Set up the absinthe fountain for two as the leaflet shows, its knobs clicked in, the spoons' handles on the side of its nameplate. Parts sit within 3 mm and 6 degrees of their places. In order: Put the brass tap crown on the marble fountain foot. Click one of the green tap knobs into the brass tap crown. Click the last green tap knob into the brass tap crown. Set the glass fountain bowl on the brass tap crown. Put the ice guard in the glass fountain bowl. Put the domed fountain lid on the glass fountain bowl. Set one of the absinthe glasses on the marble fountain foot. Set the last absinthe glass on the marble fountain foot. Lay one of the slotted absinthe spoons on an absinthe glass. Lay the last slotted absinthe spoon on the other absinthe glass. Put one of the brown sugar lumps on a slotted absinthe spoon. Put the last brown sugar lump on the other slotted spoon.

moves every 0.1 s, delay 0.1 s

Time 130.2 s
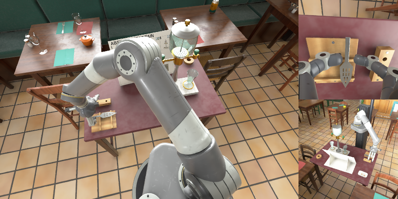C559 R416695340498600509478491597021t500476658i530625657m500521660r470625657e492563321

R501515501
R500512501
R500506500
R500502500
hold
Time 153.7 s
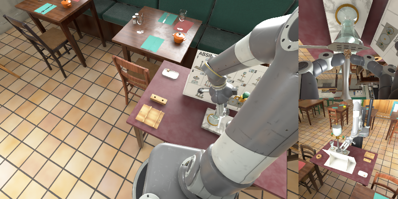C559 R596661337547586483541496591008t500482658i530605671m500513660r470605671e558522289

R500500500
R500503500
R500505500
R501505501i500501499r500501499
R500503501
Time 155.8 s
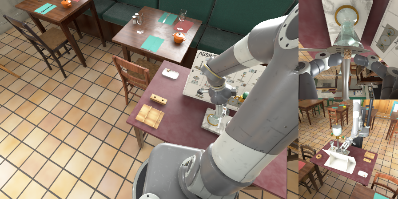C559 R596662337547586483541496591022t500476658i530624658m500521660r470623658e559523291

R488481505500499500500
R486480508500497500500
R482480517500494500500
R476481525500490500500
R471483532499486500500
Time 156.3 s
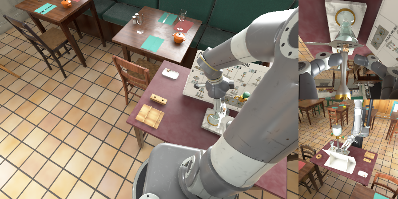C559 R589652342548587486536495593021t500477658i530624657m500521660r470624657e554520285

R470486537499484500500
R470491541500483500500
R470495541500483500500
R471498542500483500500e502507518
R472501542501482500500e503509520
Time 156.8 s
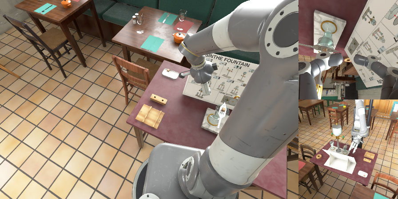C559 R572646363551586500506496600021t500477658i530625657m500521660r470624657e551522289

R473506542501482501500
R473509542501482501500
R474513543501482500500
R475516542501482500500
R476519541501482501500
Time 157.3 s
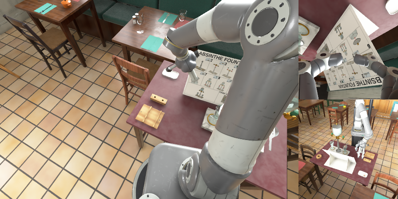C559 R556649387547586517473496596021t500477658i530625657m500521660r470624657e551528303

R476522540501483501500
R478525539501483500500
R479527538501483500500
R480530536501483501500
R481532535501484501500
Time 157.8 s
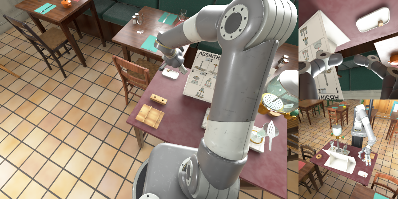C559 R543662409539587530443497582021t500477658i530625657m500521660r470624657e550539319

R482535534501485500500e501529527
R483537532501485500500
R486537529502486501500
R489535525502488501500
R495530519501492501500
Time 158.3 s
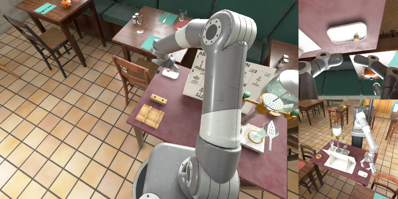C559 R532681427529587540423497563021t500477658i530625657m500521660r470624657e549556335

R500525514501495501500
R504519510
R505514506
R504508503
hold
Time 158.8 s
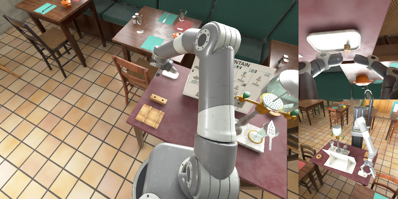C559 R531694435525587543418496557021t500477658i530625657m500521660r470624657e548567341

hold
hold
R502506503500500499500
R503511506
R503512506
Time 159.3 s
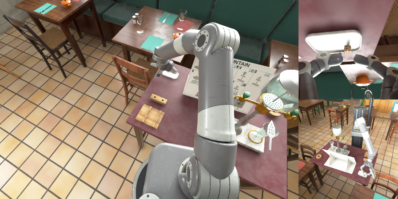C559 R532695436525586543418496556021t500477658i530625657m500521660r470624657e548568342

R503509504
hold
R500501501
hold
hold
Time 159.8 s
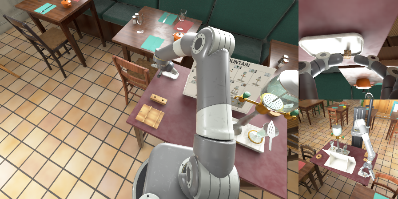C559 R533700438526586543418496557021t500477658i530625657m500521660r470624657e548572344

Rt500504500m500495500
Rt500505500
Rm500495500
Rt500504500m500494500
Rt500503500m500494500
Rt500499499m500499499
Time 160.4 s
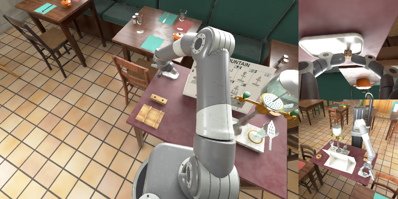C559 R533700438525586543418496556011t500482658i530625657m500516661r470624657e548572344

Rt500501498i500498502m500497497r500498502
Ri500494505m500496497r500494505
R500499500t500503498i500493506r500493506
R500491500t500503499i500492506r500492506
R500481500500501500500t500502499i500492506m500498499r500492506e506490495
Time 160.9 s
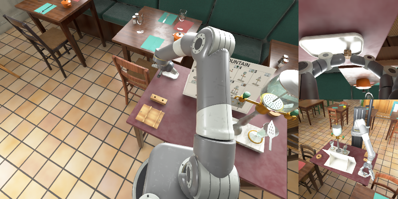C559 R533699438525586543418496556009t500482657i530619662m500514660r470619662e548572344

R501474499500502500500
R502471497500505500500i500495503r500495503
R501465495500510500500
R501462492500515500500
R502464491499518500500
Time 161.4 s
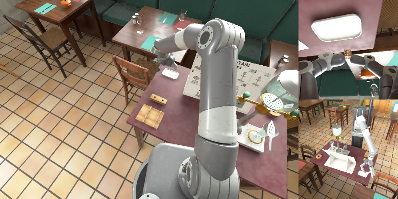C559 R534683436530586541425495566009t500482658i530610668m500514660r470610668e549563339

R503468491499519500500i500499501m500497499
R503471491499519500500t500502499i500498501m500496499r500498501
R503473491499519500500i500496503r500496503
R504475491500520499500t500503499i500495503m500495498r500494504
R504478491500520499500i500494503r500494504
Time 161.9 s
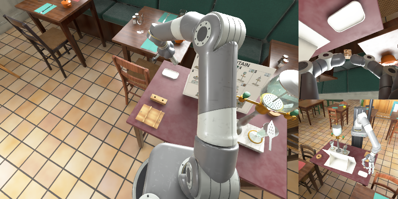C559 R536666431542587527452495588009t500482658i530608670m500514660r470608669e544556335

R503479492499519500500i500495503r500495503
R504480492499519500500i500496502r500496502e494502501
R505481491500519499500e495503502
R504483491500519499500
R504483491499518499500
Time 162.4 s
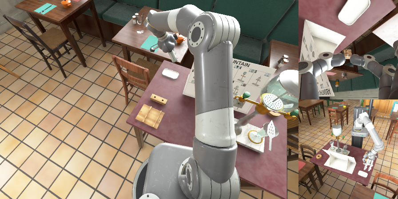C559 R538654425549587510487495599008t500482658i530601673m500514660r470601673e540556334

R503484491499518500500
R504485491500519500500
R505486491500519499500
R505486491499519499500
R504486491499518500500
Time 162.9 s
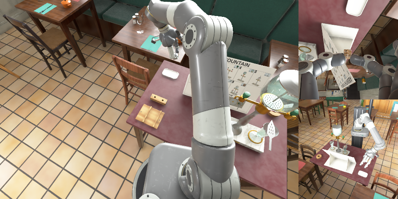C559 R540646420550586492523495597008t500482658i530601673m500514660r470601673e537557335

R505486490499518500500
R506486490500519500500
R505486490500519500500
R506485489499518500500
R506483487499518500500
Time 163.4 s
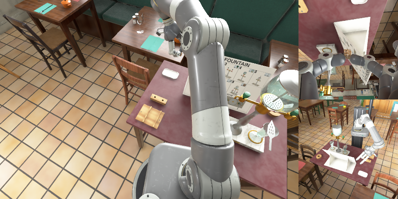C559 R543638414543587475556496583008t500482658i530601673m500514660r470601673e536559336

R506481486499518500500
R507478486499514500500
R506477487499510499500
R505480489
R503485492500501500500
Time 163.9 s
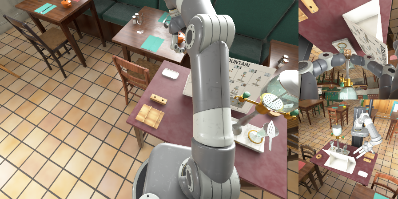C559 R546626407536586465576496565008t500482658i530601673m500514660r470601673e538556335

R502492495i500501500
Rt500502499i500504498m500497498r500504498
Ri500506497r500506497
R500500500499500500500i500506496r500507496
Ri500505497r500505497
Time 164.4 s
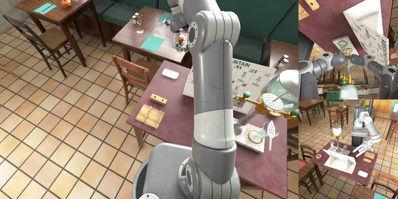C559 R547623405535587464576496565009t500482658i530605671m500514660r470605671e538553332

hold
hold
Ri500502499r500502499 B500500495
B500500485
B500500474
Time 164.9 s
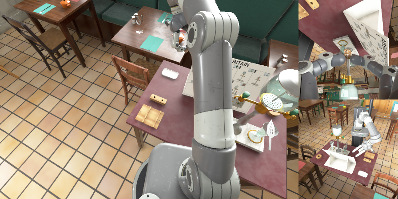C559 R547623405535586464576496565009t500482658i530610668m500514660r470610669e538553333

R502500500 B500500464
R502500500 B500500455
R502500500500501500500 B500500447
B500500440
B500500433
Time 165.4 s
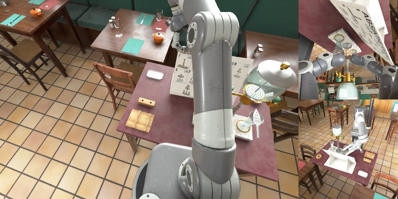C559 R547623405535586464576496565009t500482658i530611668m500514660r470610668e538554333

B500500428
R501500500 B499500425
B499500423
B500500422
B500500423
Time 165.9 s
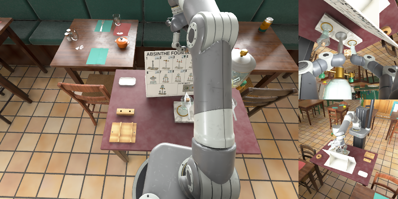C559 R547623405535586464576496565009t500482658i530611668m500514660r470610668e535554333

B499500426
R500499499 B499500430
B500500434
B500500441
R499500500 B499500448
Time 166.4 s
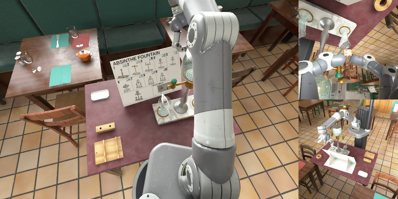C559 R547623405535586464576496565009t500482658i530611668m500514660r470610668e536554333

B499500457
B500500466
B500500476
R499500500 B500500486
R498499500
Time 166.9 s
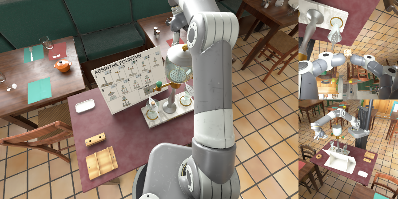C559 R547623405535586464576496565009t500482658i530611668m500514660r470610668e538554333

hold
R499501500500499500500
hold
hold
hold
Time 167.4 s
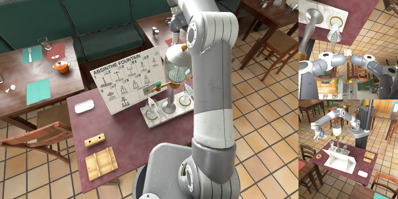C559 R546623405535586464576496565009t500482658i530611668m500514660r470610668e538554333

R502496496500501500500
R505492491500503500500
R508491488500507500500
R510494487500511500500
R511496487500515500500
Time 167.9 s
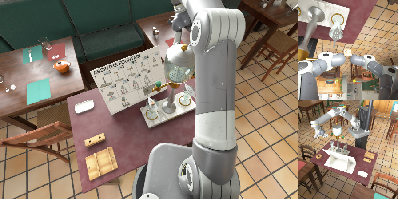C559 R549620401533586462581496559009t500482658i530611668m500514660r470610668e539551331

R512498485500517500500
R514500486500518500500
R514501487499518501500
R513503488499519501500i500499500m500496498
R512505488500519500500t500503499i500498501r500499500
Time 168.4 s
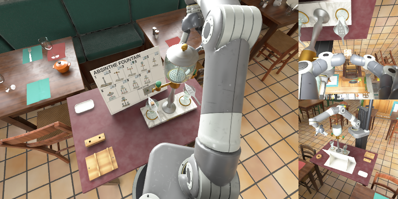C559 R556620393518586453596496529009t500482658i530610668m500514660r470610668e545548328

R512506488500518500500i500496502m500495498r500498501
R511507488500518500500i500495503r500496502
R511509489500518500500t500503498i500494504r500494504
R511510489500518500500i500495503r500493504
R510511490500518500500i500496502
